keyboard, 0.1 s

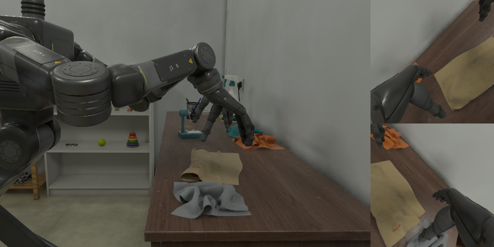R 108 186 776, -9 100 -2, 97 10 21, 96, tips 16 -13 123, 21 106 124, 4 106 126, -12 107 121, -27 102 104. L 96 191 1050, -12 99 1, -98 -12 14, 96, tips 15 12 123, 21 -104 125, 5 -107 125, -13 -107 122, -28 -103 103. Base. Camera 1108, 0 18 98, 100 -1 0

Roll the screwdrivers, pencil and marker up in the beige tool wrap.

R> f1 w1 x4 thumb 0 5 1 index 0 -7 0 middle 0 -5 0 ring 0 -6 0 little 0 -4 3 L> d1 f1 x3 thumb 0 -5 1 index 0 5 0 middle 0 6 0 ring 0 6 0 little 0 4 2
